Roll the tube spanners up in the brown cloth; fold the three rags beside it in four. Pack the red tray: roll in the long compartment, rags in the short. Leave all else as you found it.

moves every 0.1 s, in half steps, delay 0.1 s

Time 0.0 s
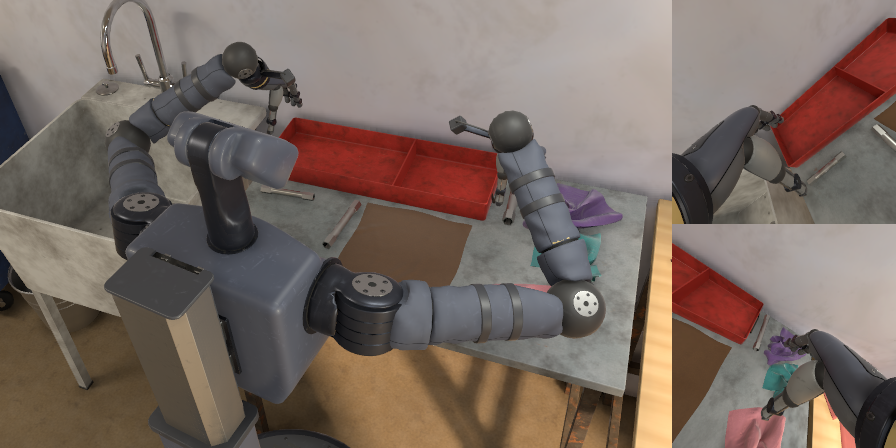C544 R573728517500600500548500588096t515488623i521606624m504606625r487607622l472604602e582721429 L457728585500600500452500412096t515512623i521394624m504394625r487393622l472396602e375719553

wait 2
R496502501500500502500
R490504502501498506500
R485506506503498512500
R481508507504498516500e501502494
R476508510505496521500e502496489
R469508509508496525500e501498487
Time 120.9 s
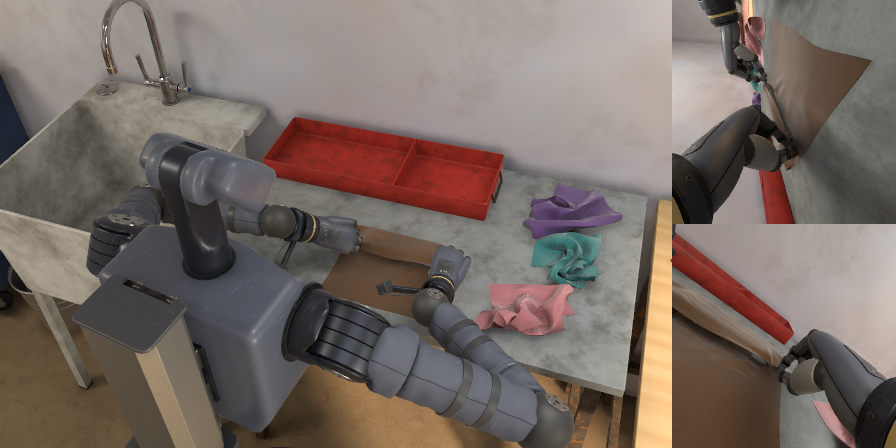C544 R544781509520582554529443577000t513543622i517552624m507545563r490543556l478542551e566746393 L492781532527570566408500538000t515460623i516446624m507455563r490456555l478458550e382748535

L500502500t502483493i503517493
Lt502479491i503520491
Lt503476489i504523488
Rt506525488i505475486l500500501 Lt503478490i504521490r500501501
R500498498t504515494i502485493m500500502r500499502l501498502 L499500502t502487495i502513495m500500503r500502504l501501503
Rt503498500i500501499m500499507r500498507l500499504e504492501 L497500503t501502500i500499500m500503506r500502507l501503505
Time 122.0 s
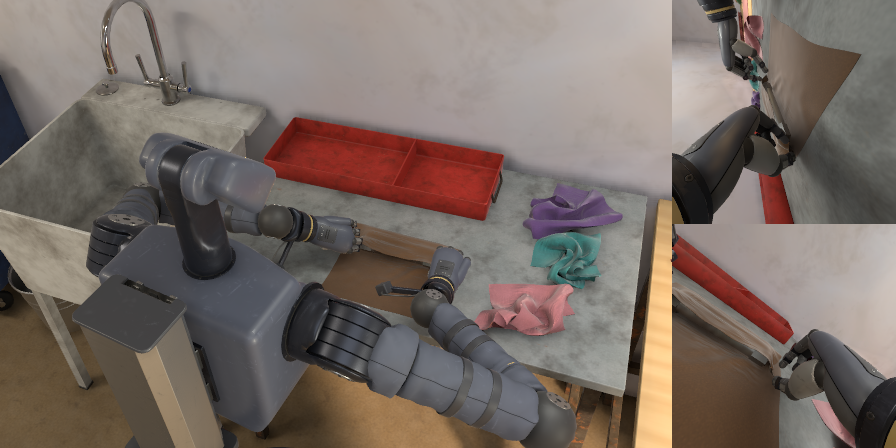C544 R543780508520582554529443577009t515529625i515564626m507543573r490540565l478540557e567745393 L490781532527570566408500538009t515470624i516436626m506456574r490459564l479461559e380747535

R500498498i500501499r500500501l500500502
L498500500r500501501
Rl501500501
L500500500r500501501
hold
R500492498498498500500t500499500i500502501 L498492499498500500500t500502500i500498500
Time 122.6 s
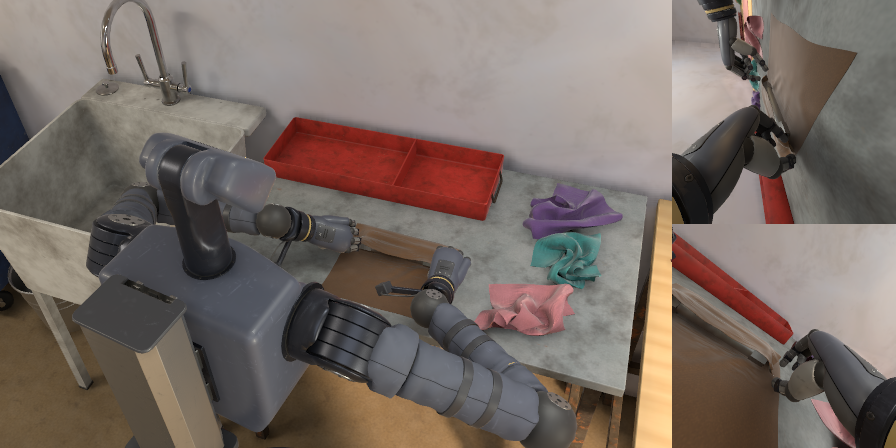C544 R543780508520582554529443577010t515529624i515564625m506544574r490540566l479540559e567745393 L490781533527570566408500538011t515472624i515435626m506456574r490460566l479461560e379747535

R500478492492494502500 L493478498493500504500
R499466488486490503500t500497500i500504500 L488468495489500505500t500503500i500497500
R499462486483486504500 L486464491487502505500
R499466486483484504500t500496500i500504500 L486466491487502505500t500503500i500497500
R497474486483482504500 L490474492487500505500t500502500
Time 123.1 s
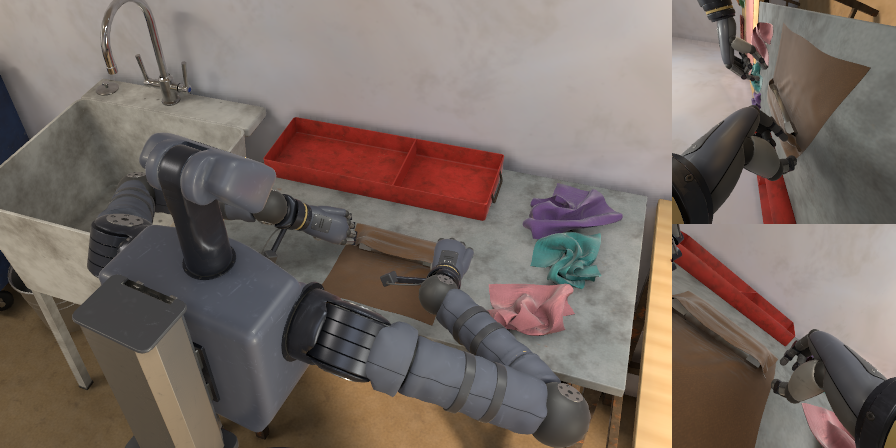C544 R543772504513589545522454586016t515526625i516568625m506544574r490540566l479540559e571734391 L487774531525578558408500539016t515475624i515432626m506456574r490460566l479461560e378740537

R495482487484480504500 L493480489485498506500
R495486487484480502500i499501500 L493484487485500506500
R495486487484478500500t500499500i499501500 L492484485485500506500t500501500i500499500
R495488487484476500500 L493484487483500506500
R493488487483476498500t500498500i500502500 L495486487483500506500t500502500i499498500
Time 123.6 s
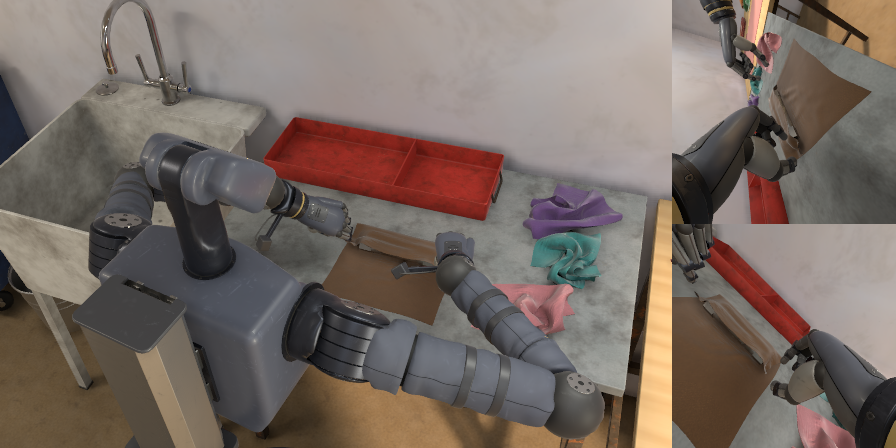C544 R541768500504595532504468595019t515523624i515570626m506544574r490540566l479540559e572725389 L484769527520587546408500539018t515477624i515430626m506456574r490460566l479461560e378736539

R493490487485474496500 L495488487485500508500
R493492489485472496500t500498500 L494488485485500506500
R493492489486472495500 L497488486485500506500i500499500
R493492487488472495500i500501500 L497490486485500506500t500501500i500499500
R493494487490470492500t500499500 L499492486487500505500i500499500
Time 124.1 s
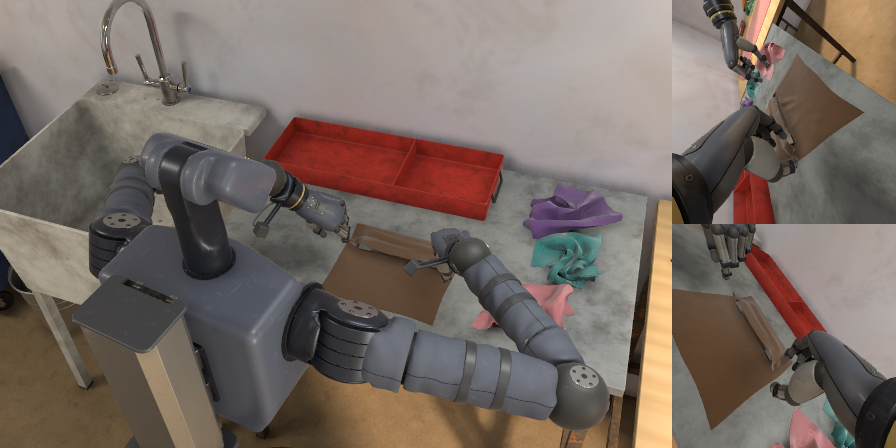C544 R539766496502598519478482596022t515521624i515572626m506544574r490540566l479540559e573721389 L483766522514593533408500539021t515478624i515428626m506456574r490460566l479461560e380733540

R493494489492470492500t500499500i500502500 L499494486489500505500t500502501i500498500
R494496491494472493500 L499494488489500505500i500499500
R494496491496472493500t500499500 L501496487489500505500t500501500i500499500
R494498493496474493500t500499500 L503498487491500504500
R496500493498476492500 L503498489491500504500t501501500i500499500
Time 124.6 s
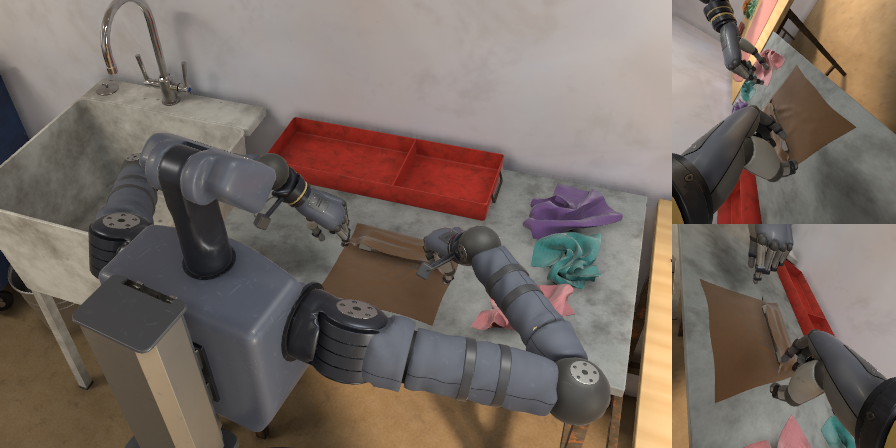C544 R537765494505599515452489587024t515520624i516574626m506544574r490540566l479540559e574720391 L483765518510597523408500539023t515480624i515427626m506456574r490460566l479461560e382732541

R496500493501476494500t500499500 L504498491493500504500
R497500495501482496500 L502500493494500501500e505492503
L501500496e500494502
R500498500500498500500
hold
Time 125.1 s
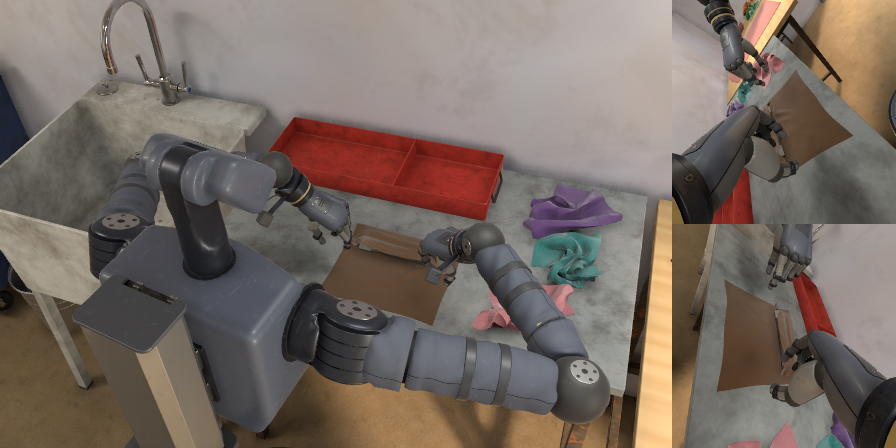C544 R537765493506599516441491580024t515520624i516574626m506544574r490540566l479540559e574721392 L483765517508598519408500539025t515481625i515426626m506456574r490460566l479461560e383731542

hold
R494508493496492501500 L498506490497498503500
R488514486494484501500 L497512478493496504500t500499500
R485518481492478502500 L497516472491494504500
R483518480490474502500 L499518469491492504500
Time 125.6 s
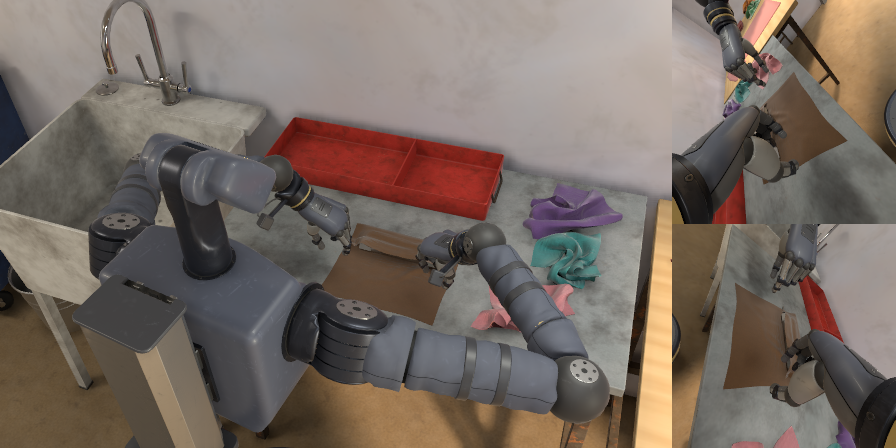C544 R535767490504599513433493574024t515520624i516574626m506544574r490540566l479540559e574721392 L483767513506599515407500536024t515480625i515426626m506456574r490460566l479461560e384733541

R480520478490474502500 L498522466489492505500
R480522478490474502500t500501500e501502514 L497522464486492503500i500501500
R482520478490472500500 L498520466488492503500
R483518480490474500500 L496518468489494505500
R483518481490478500500 L497516472491494504500
